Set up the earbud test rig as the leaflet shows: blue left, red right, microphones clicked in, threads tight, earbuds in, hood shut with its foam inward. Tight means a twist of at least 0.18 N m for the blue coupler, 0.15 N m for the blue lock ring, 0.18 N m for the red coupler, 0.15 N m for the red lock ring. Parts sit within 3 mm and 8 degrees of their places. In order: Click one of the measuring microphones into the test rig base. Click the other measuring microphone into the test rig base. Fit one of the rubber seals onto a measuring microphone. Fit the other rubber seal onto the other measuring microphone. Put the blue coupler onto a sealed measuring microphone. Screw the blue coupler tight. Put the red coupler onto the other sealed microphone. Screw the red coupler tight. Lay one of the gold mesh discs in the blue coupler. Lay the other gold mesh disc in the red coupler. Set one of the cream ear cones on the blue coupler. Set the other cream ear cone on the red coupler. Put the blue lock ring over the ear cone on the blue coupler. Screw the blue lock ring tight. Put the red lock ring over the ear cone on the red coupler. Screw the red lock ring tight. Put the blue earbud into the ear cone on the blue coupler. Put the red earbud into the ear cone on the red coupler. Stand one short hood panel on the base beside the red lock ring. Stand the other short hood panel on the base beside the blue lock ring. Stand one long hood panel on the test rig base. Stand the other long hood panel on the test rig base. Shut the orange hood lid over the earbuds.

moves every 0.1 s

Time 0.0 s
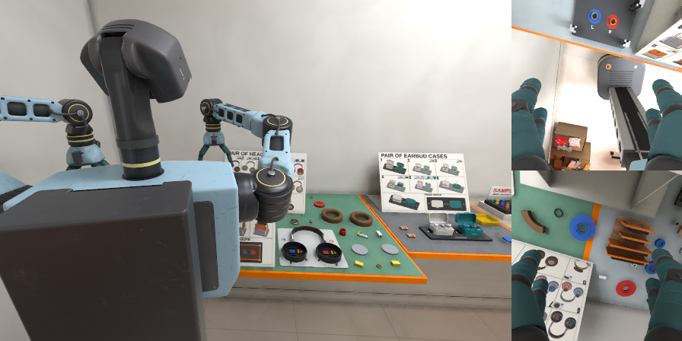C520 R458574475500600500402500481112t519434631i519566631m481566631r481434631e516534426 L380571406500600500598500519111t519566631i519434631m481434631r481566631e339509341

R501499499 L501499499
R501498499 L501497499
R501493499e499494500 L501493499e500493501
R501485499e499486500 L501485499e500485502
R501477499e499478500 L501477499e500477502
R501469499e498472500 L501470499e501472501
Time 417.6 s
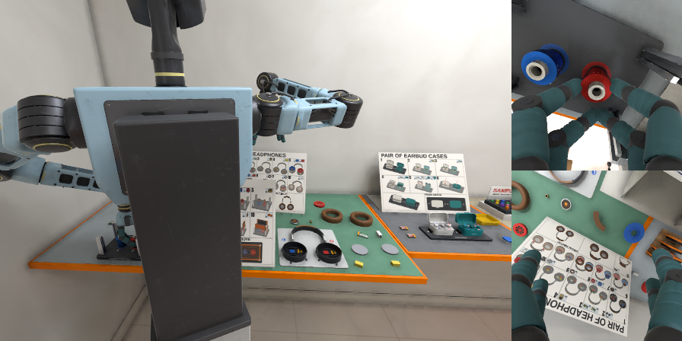C520 R511551482500600500407500463112t519434631i519566631m481566631r481434631e569517437 L388634428500600500595500531024t519519630i519479631m481497630r481506630e335543386

Lt499480492i500532484m500528480r500472481
Lt500493498i500512497m500511495r500490495
Lt500501500i500499500m500499500r500501500
Lt500503500i500497500m500497500r500503500
Lt500505500i500495500m500495500r500504500
Lt499510500i500491499m500480500r500517500
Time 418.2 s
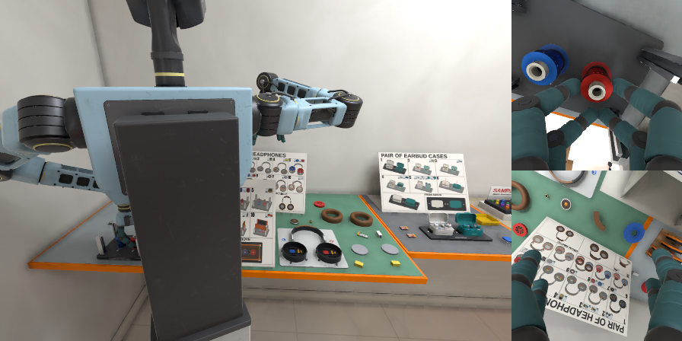C520 R511551482500600500407500463112t519434631i519566631m481566631r481434631e569517437 L388634428500600500595500530031t519523630i519476631m481494631r481510631e335543386

Lt499509501i500493500
Lt499503501i500499500m500484500r500514500
L500499499t500497501i500503500
hold
L500498499
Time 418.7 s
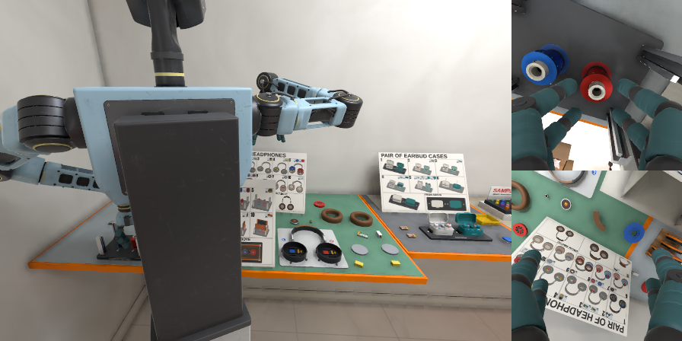C520 R511551482500600500407500463112t519434631i519566631m481566631r481434631e569517437 L388634428500600500595500530039t519528631i519472631m481474631r481526631e335543386

L500490499m500499500
L499480500
L496467506
L493460514500503500500
L491466520500517500500
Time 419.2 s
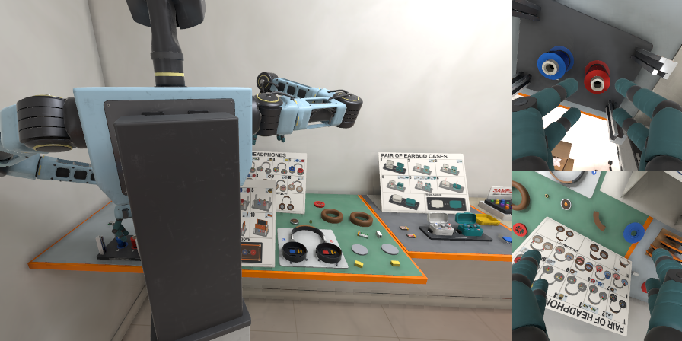C520 R511551482500600500407500463112t519434631i519566631m481566631r481434631e569517437 L387626430500600500595500530037t519527631i519473631m481474631r481527631e333540385

L490479524500533500500
L488494528500546500500
L485503533500551500500
L483509538500553500500
L482511542501554500500
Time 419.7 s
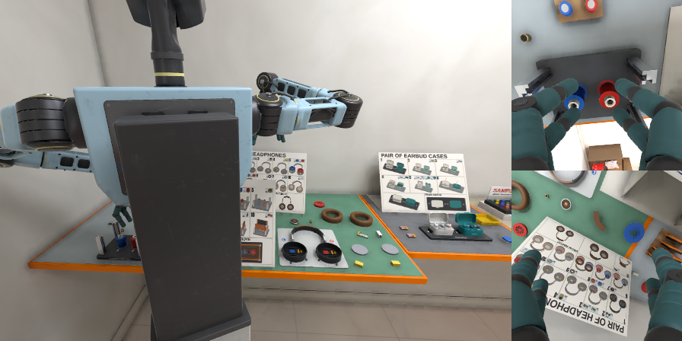C520 R511551482500600500407500463112t519434631i519566631m481566631r481434631e569517437 L382622441500600499597500475037t519527631i519473631m481474631r481527631e334536391

L481513544501555500500e512496528
L480513544501555500500
L480513543501554500500
L482512540501550500500
L487514530501538500500
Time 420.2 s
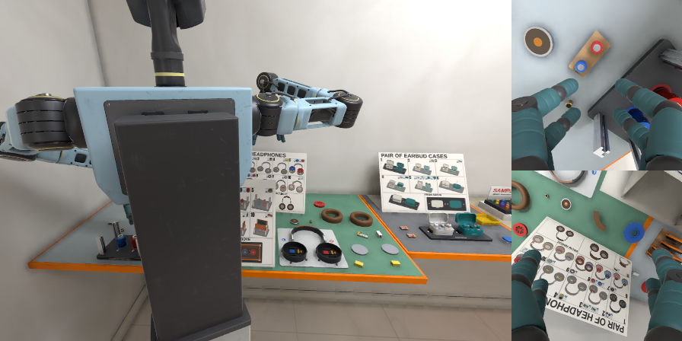C520 R511551482500600500407500463112t519434631i519566631m481566631r481434631e569517437 L375628459500600499555499417037t519527631i519473631m481474631r481527631e340536401

L492516518501525500500
L496513508
hold
hold
hold
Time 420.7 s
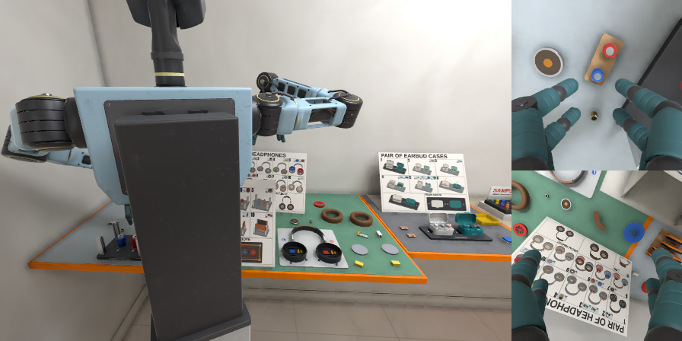C520 R511551482500600500407500463112t519434631i519566631m481566631r481434631e569517437 L372632464500600500536500407037t519527631i519473631m481474631r481527631e343538405

hold
L500504499t500494500i500505500m500505500r500495500
L500507498
L500511498i500505500
L500511498t500497499i500505499m500505499r500496499
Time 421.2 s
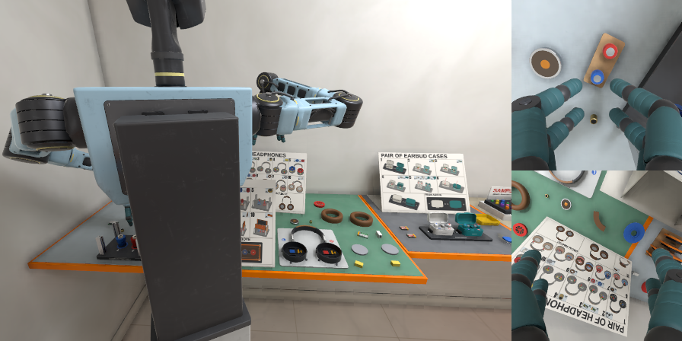C520 R511551482500600500407500463112t519434631i519566631m481566631r481434631e569517437 L372634464500600500536500407027t519521631i519478631m481478631r481522631e343539405

L499512498t500500499i500502500m500501500r500499500
L499512499t500501500
L500512499
L500511499
L500507499
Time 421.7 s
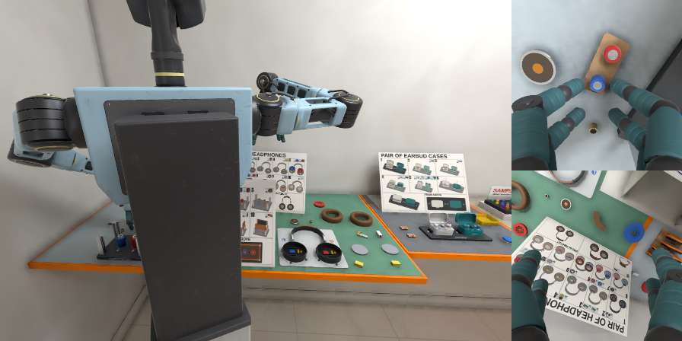C520 R511551482500600500407500463112t519434631i519566631m481566631r481434631e569517437 L372639464500600500536500407026t519522631i519479631m481479631r481522631e345541406

Lt500499500
hold
hold
Lt500495500i500504500m500505500r500496500
hold
Lt500495500i500505500r500496500
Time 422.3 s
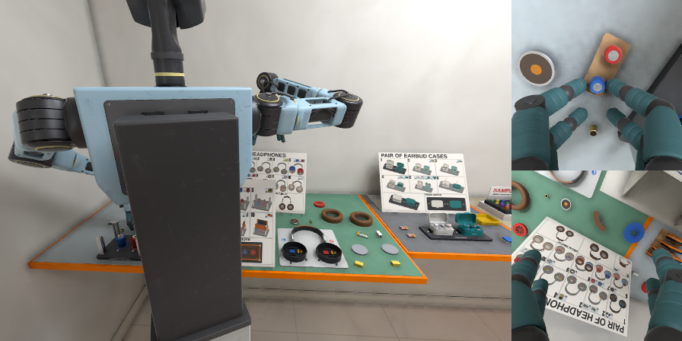C520 R511551482500600500407500463112t519434631i519566631m481566631r481434631e569517437 L372640464500600500536500407018t519517631i519482631m481483631r481519631e345542406

Lt500495500i500504500m500505500r500496500
Lt500499500i500504500m500505500r500496500
Li500499500m500505500r500496500
Lt500500499m500505500r500496500
Lm500505500r500496500
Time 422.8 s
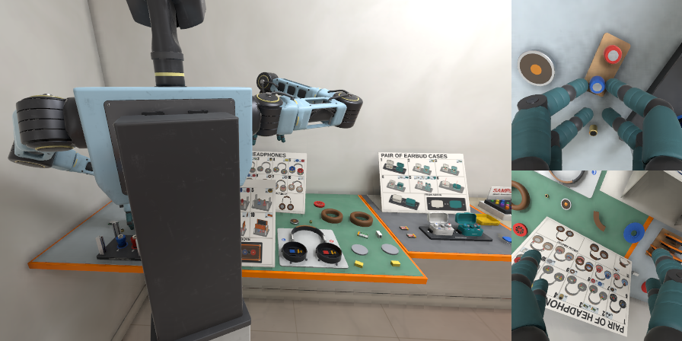C520 R511551482500600500407500463112t519434631i519566631m481566631r481434631e569517437 L372640464500600500536500407017t519517631i519483631m481489631r481513631e345542406

Li500501500m500505500r500496500
Li500501500m500505500r500496500
Li500501500m500505500r500496500
Li500499500r500496500
Lr500498500
Lt500497499i500506498m500505497r500495498
Lt500493497i500512496m500511494r500490495
Lt500489496i500517493m500516491r500484492
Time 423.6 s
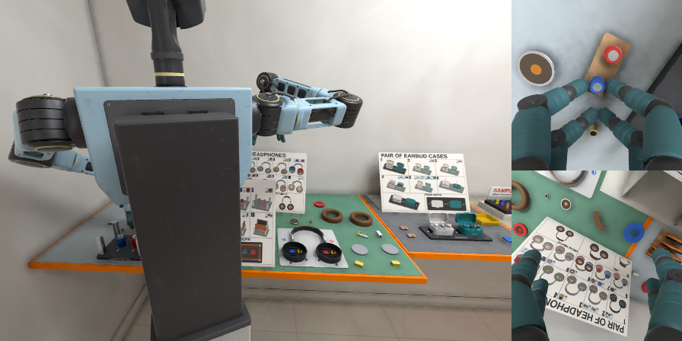C520 R511551482500600500407500463112t519434631i519566631m481566631r481434631e569517437 L372640464500600500536500407016t519517631i519484631m481496630r481507630e345542406

Li500516494m500514493r500486493
Lt500488496i500518493m500515492r500485492
Lt500487495i500520491m500517490r500483491
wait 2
L500497499
L500494499
L500487499
L499478498
L499461497
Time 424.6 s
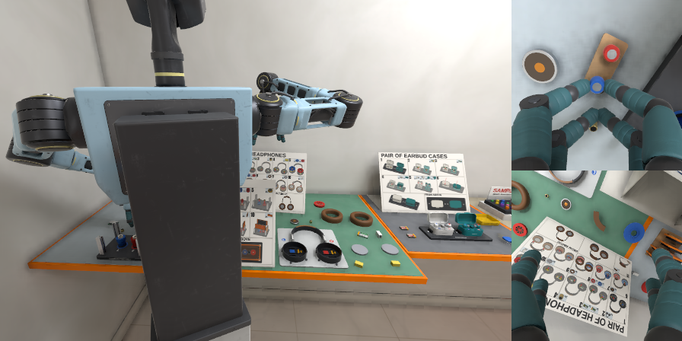C520 R511551482500600500407500463112t519434631i519566631m481566631r481434631e569517437 L372637464500600500536500407011t519514630i519487630m481497630r481507630e344540405

L499447492500499500500
L497443476500494500500
L495449456500487500500
L493465437499480500500
L492482425499476500500
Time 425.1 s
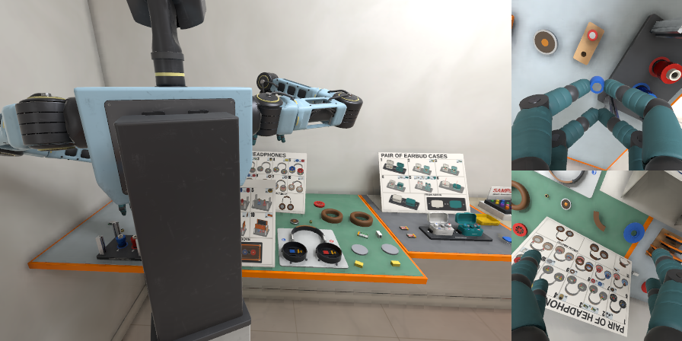C520 R511552482500600500407500463112t519434631i519566631m481566631r481434631e569517437 L371617454500600501546501411010t519514630i519487630m481497630r481507630e334530394

L493500425499476499500
L494512434499479499500
L496521454499485499500
L498525473
L499520488
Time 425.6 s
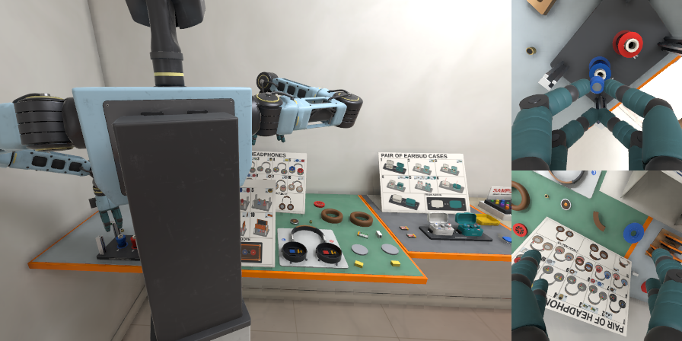C520 R510551482500600500407500463112t519434631i519566631m481566631r481434631e569517437 L369621431500600501567500425010t519514630i519487630m481497630r481507630e329530376

L500511495499499500500
hold
hold
L500500498
hold
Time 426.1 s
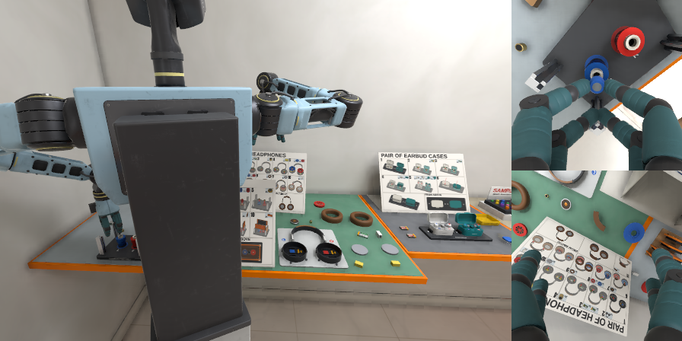C520 R511551482500600500407500463112t519434631i519566631m481566631r481434631e569517437 L369624430500600500567500426010t519514630i519487630m481497630r481507630e329531376

hold
L499503499502500499500
L499506499503500498500
L499507499
L500507499
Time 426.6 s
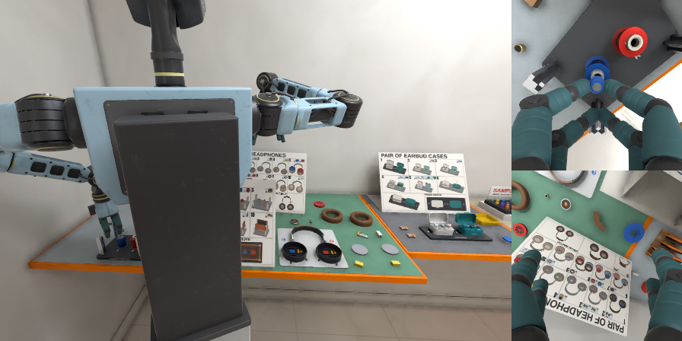C520 R511551482500600500407500463112t519434631i519566631m481566631r481434631e569517437 L369626430502600502567500426010t519514630i519487630m481497630r481507630e329532375

L500510499e501501505
L500513499
L500511499
hold
hold
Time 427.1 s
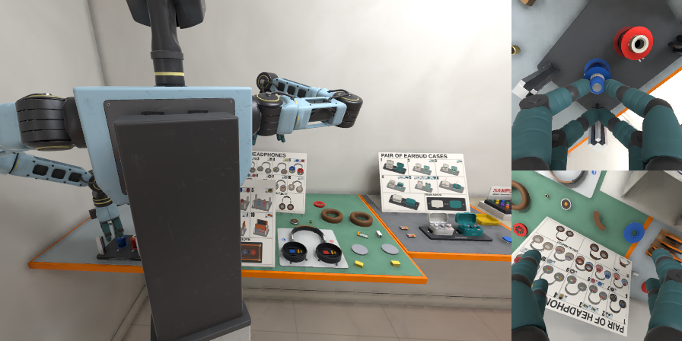C520 R511551482500600500407500463112t519434631i519566631m481566631r481434631e569517437 L369629430502600502567500426010t519514630i519487630m481497630r481507630e330532377

Li500516493
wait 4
Lt500494498i500509497m500510495r500490496
Lt500499500i500501500m500501500r500499500
Lt500502500i500498500m500498500r500502500
Lt500504500i500496500m500496500r500504500
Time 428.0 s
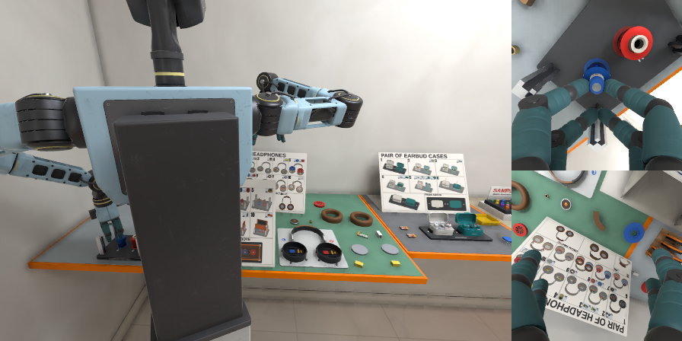C520 R511551482500600500407500463112t519434631i519566631m481566631r481434631e569517437 L369630430502600503567500426014t519515630i519485630m481495631r481509631e330532377

Lt500508500i500493500m500489500r500511500
Lt500508500i500492500m500486500
Lt500503501i500497500m500488500r500509500
Li500499501m500492500
hold
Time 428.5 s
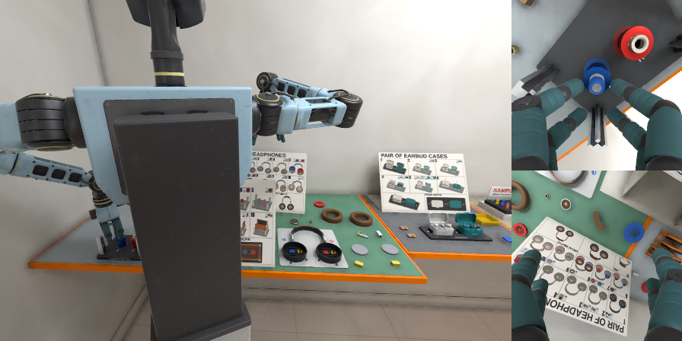C520 R511551482500600500407500463112t519434631i519566631m481566631r481434631e569517437 L369630430502600502567500426026t519521631i519479631m481480631r481520631e330533377

hold
L500496500
L500488500
L502477504500498500500
L507468512500495500500
L513470525500488500500
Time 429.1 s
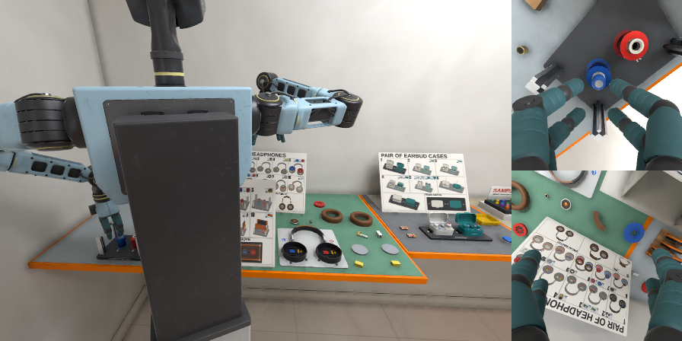C520 R510551482500600500407500463112t519434631i519566631m481566631r481434631e569517437 L369624431502600503569501427026t519521631i519479631m481479631r481521631e329531376

L521482542499480501500
L527496555498473501500
L532505562498470501500
L531512560498471500500
L527521549499476500500
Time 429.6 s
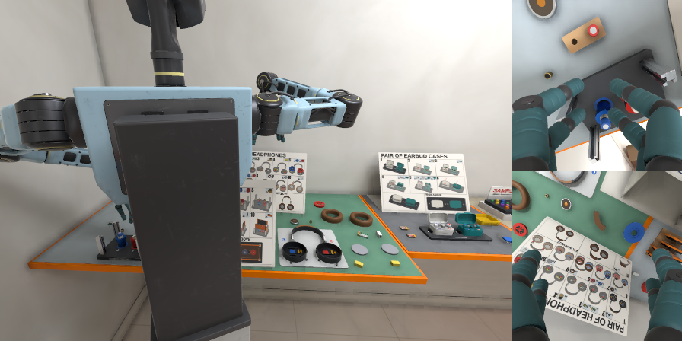C520 R510551483500600500407500463112t519434631i519566631m481566631r481434631e569517437 L379622451500600500588500453026t519521631i519479631m481479631r481521631e336535396

L519527535500483500500e528517537
L511529519501490500500
L505524509
L501516502
hold
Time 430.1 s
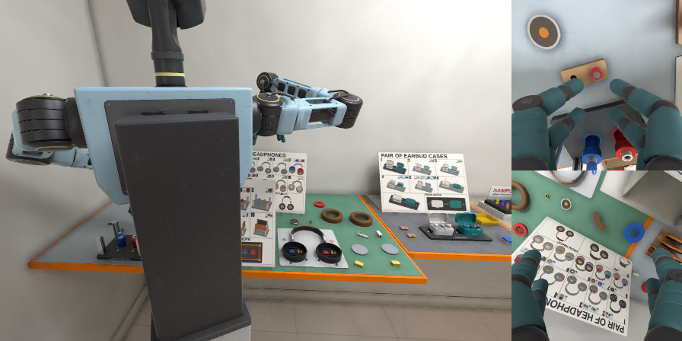C520 R511551482500600500407500463112t519434631i519566631m481566631r481434631e569517437 L384631460500600499595499467026t519521631i519479631m481479631r481521631e344540406

hold
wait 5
L499499498
hold
hold
hold
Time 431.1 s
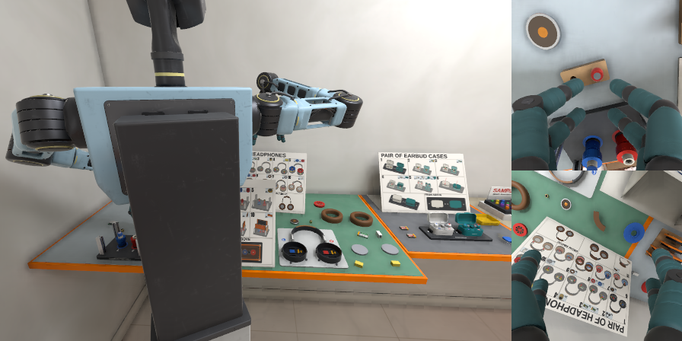C520 R511551482500600500407500463112t519434631i519566631m481566631r481434631e569517437 L384632460500600500595500467026t519521631i519479631m481479631r481521631e344541405

L500508499
L500516499500500501500
L500522499
L500522499
L500516499
